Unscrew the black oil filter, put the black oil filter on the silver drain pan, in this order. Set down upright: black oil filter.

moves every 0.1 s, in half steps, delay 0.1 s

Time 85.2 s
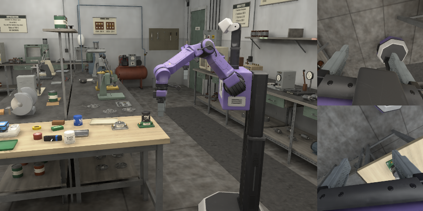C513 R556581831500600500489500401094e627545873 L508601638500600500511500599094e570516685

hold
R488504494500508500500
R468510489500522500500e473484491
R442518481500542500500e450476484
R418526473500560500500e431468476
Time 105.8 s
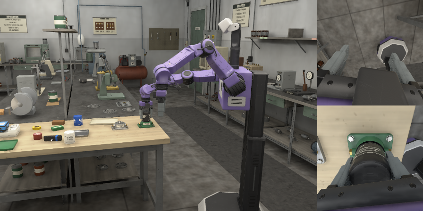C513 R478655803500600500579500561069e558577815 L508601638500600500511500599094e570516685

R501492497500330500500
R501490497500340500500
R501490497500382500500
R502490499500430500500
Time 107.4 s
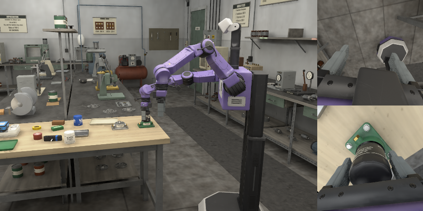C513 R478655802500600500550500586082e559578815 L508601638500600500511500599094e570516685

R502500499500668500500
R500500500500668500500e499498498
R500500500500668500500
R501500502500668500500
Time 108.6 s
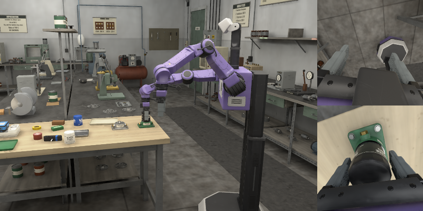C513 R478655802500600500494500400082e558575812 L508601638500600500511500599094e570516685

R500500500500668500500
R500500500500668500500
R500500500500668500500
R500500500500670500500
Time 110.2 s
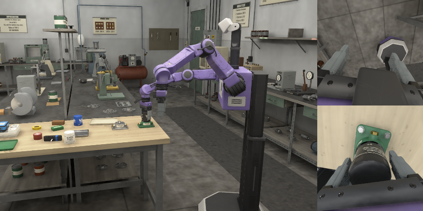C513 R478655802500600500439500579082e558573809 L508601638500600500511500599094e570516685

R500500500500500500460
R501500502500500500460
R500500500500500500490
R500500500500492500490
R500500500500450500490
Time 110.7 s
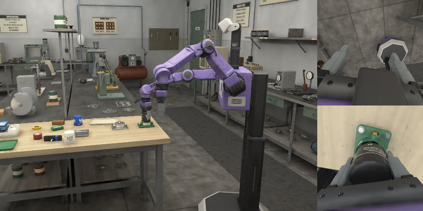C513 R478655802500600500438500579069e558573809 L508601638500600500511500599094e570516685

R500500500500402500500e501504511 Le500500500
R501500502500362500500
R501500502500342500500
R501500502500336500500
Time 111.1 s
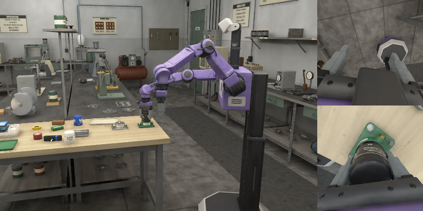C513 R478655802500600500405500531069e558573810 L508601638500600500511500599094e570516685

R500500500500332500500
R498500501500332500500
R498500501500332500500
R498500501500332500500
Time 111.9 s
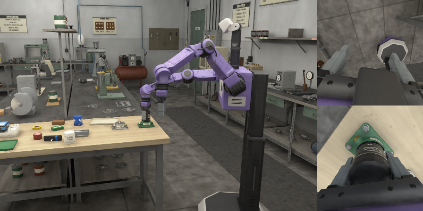C513 R479655803500600500489500401069e558574813 L508601638500600500511500599094e570516685

R497500499499332498500
R497500499499332498500
R497500499500330500500
R499500498500330500500
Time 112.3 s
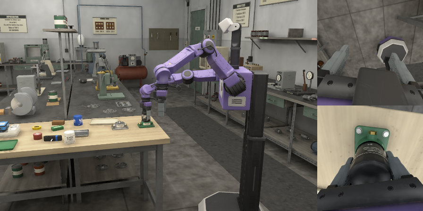C513 R479654803500600500570500429069e558576813 L508601638500600500511500599094e570516685

R499500498500332500500
R499498498500332500500e500510509
R499498498499332498500
R499496498499330498500
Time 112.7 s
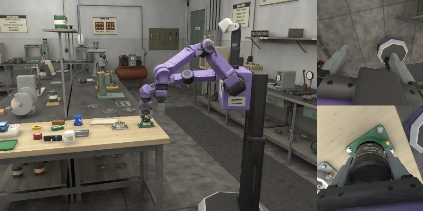C513 R478654803500600500599500510069e558577815 L508601638500600500511500599094e570515685

R499494498499330498500
R501494497499332498500
R501492497500332500500
R501492497500332500500
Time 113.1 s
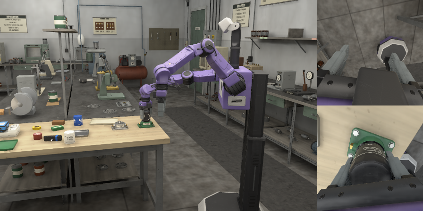C513 R478654803500600500554500584069e559577815 L508601638500600500511500599094e570515685

R501490497500338500500e500508509
R501490497500380500500e500508504
R502490499500428500500e499506503
Re499500498 Le502504499
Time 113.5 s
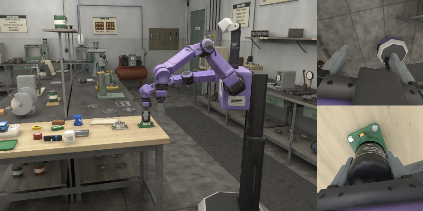C513 R478654803500600500487500599069e559578817 L507601638500600500511500599094e570515685

Le502504499
hold
hold
hold
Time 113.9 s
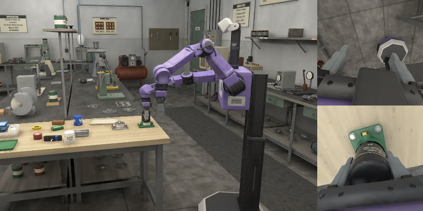C513 R478654803500600500482500598069e559579818 L507601638500600500511500599094e570516685

hold
R500496500500500500514
R500500500500508500513
R504506498499550498500
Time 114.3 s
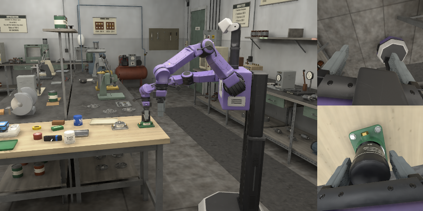C513 R478653803499600500482500598083e559579817 L508601638500600500511500599094e570516685

R502510499499598498500
R500506500499638498500
R500502500502658499500
R502500499502664499500
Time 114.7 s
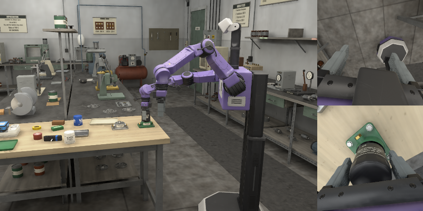C513 R478655803500600500530500595082e559579816 L508601638500600500511500599094e570516685

R502498499502668499500
R500498500500668500500
R500500500500668500500
R501500502500668500500
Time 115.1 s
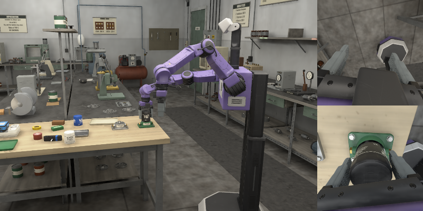C513 R478654802500600500593500537082e558578815 L508601638500600500511500599094e570516685

R503500501500668500500
R500498500500670500500
R500498500500670500500
R500500500500668500500
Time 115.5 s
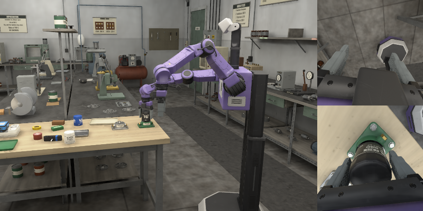C513 R478654802500600500587500451082e558576814 L508601638500600500511500599094e570516685

R501500502500668500500e498498496
R500500500500668500500 Le500500500
R500500500499668498500
R501500502500668500500
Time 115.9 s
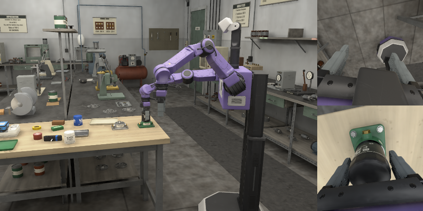C513 R478655802500600500505500400082e558575813 L508601638500600500511500599094e570515685

R500498500500668500500
R502498499500668500500
R502500499500670500500
R501500502500670500500
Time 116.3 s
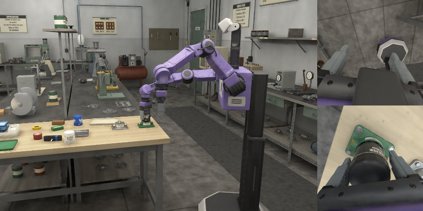C513 R478654802500600500434500425082e558575812 L508601638500600500511500599094e570516685

R501500502500670500500
R498498501500668500500
R500498500500668500500
R500500500500668500500
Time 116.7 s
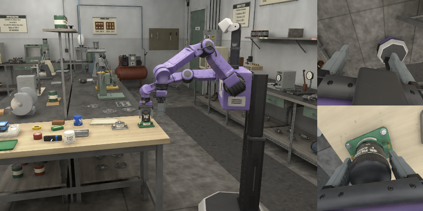C513 R478654802500600500400500505082e558573811 L508601638500600500511500599094e570516685

R500500500500660500500
R500500500500618500500
R500500500500570500500
hold
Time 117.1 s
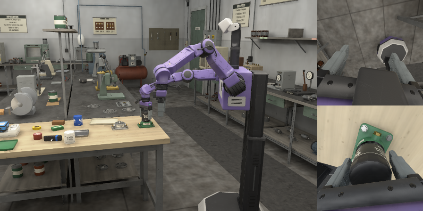C513 R478654802500600500432500574082e558573809 L508601638500600500511500599094e570516685

R500500500
hold
hold
R500500500500500500460
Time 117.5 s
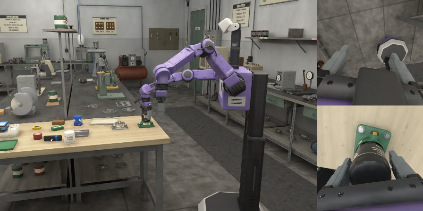C513 R478654802500600500439500579082e558573809 L508601638500600500511500599094e570516685

R500500500500500500460
R500500500500500500460
R500500500500500500490
R500500500500492500490
R500500500500452500490
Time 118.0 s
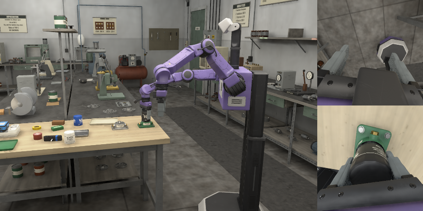C513 R478654802500600500438500579069e558573809 L508601638500600500511500599094e570516685

R500500500500402500500
R500500500500362500500
R500498500500342500500e502506513
R500498500500336500500
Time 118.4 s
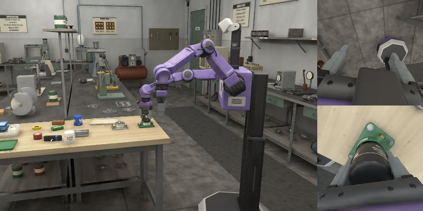C513 R478654802500600500405500531069e558573810 L508601638500600500511500599094e570516685

R498498501500332500500
R498498501500332500500
R498498501500332500500
R498498501500332500500
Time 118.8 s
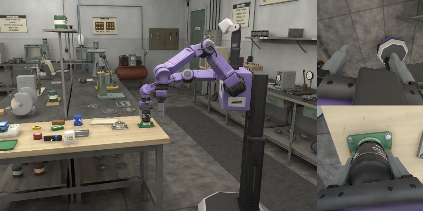C513 R479654802500600500410500456069e558574811 L508601638500600500511500599094e570516685

R498498501500330500500
R498498501500330500500
R499498498500330500500
R499498498499332498500
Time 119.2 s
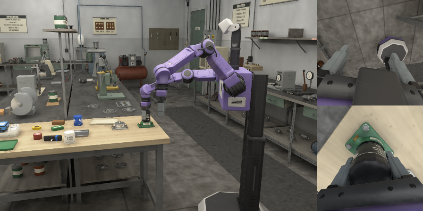C513 R479654803500600500478500402069e558574812 L508601638500600500511500599094e570516685

R499498498499332498500
R499498498500332500500e499514507
R499498498500330500500
R499498498500330500500
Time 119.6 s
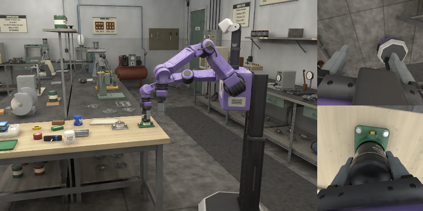C513 R479654803500600500562500422069e558575813 L508601638500600500511500599094e570516685

R499498498500332500500
R499498498500332500500
R499496498500332500500
R499496498500330500500
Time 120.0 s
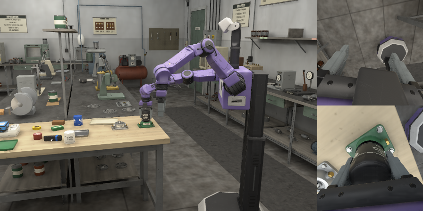C513 R478654803500600500599500510069e558576815 L508601638500600500511500599094e570515685

R499494498500330500500
R499494498500330500500e502510508
R499492498500332500500
R499492498500332500500
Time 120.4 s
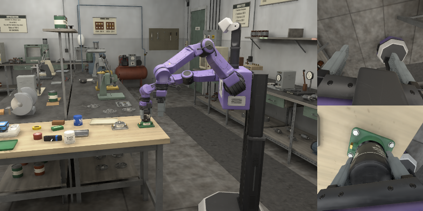C513 R478654803500600500554500584069e559577816 L508601638500600500511500599094e570515685

R499490498500340500500
R499490498500380500500
R499490498500428500500
hold
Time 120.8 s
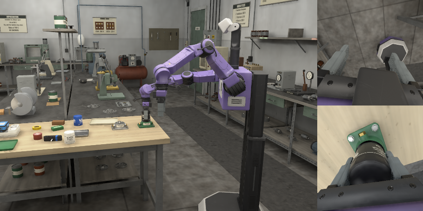C513 R478654803500600500487500599069e559578817 L508601638500600500511500599094e570516685

hold
hold
hold
R500494500500500500514
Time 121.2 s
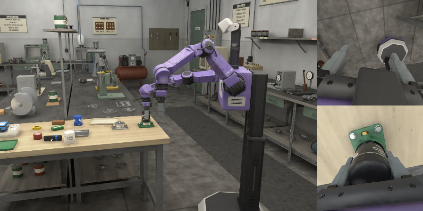C513 R478654803500600500482500598069e559578817 L508601638500600500511500599094e570516685

R500498500500508500513
R502504499500546500500
R502508499500592500500
R500504500500628500500
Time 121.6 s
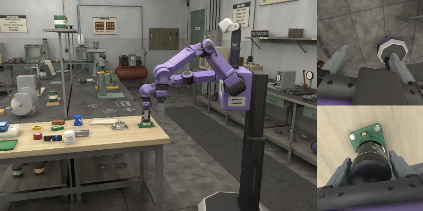C513 R478654802500600500499500600082e559578816 L508601638500600500511500599094e570516685

R500500500500646500500
R502500499500652500500
R502500499499654498500e500502496
R502500499499654498500
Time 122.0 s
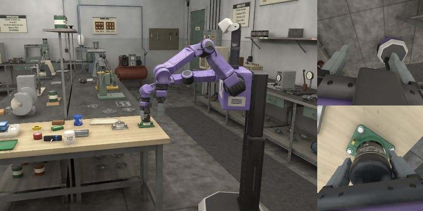C513 R478654802500600500570500571082e558577816 L508601638500600500511500599094e570516685

R501500502500654500500
R501500502500654500500
R501500502500654500500
R500498500500656500500
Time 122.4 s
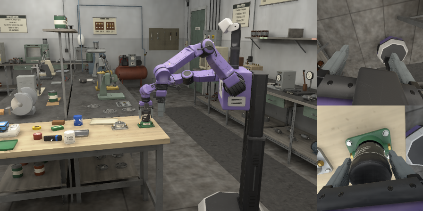C513 R478654802499600500600501498082e558576815 L508601638500600500511500599094e570516685

R500498500499656498500
R500498500499656498500
R500500500500654500500
R500500500500654500500
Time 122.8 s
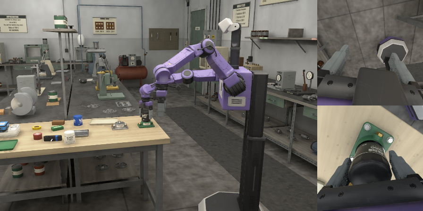C513 R478654802500600500566500425082e558575814 L508601638500600500511500599094e570516685

R500500500500654500500e498498496
R502500499499654498500
R502500499499654498500
R500500500500654500500
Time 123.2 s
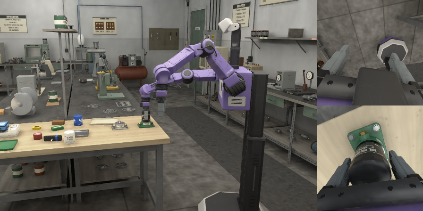C513 R478654802500600500491500400082e558575813 L508601638500600500511500599094e570516685

R500498500502648499500
R500498500500610500500
R501498502500566500500
hold
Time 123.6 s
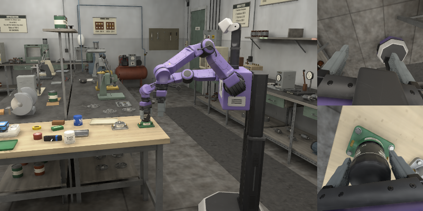C513 R478654802500600500432500426082e558574812 L508601638500600500511500599094e570516685

hold
R500500500
hold
hold
R500500500500500500460
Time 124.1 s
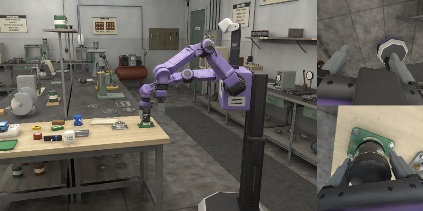C513 R478654803500600500429500429082e558574812 L508601638500600500511500599094e570516685

R500500500500500500460
R500500500500500500460
R500500500500500500490
R500500500500492500490
R500500500500454500490
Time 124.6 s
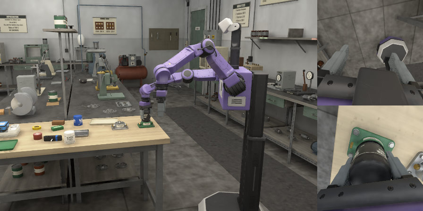C513 R478654803500600500430500429069e558574812 L508601638500600500511500599094e570516685

R500500500500410500500
R500500500500372500500
R500500500500356500500
R500500500500348500500e503508512
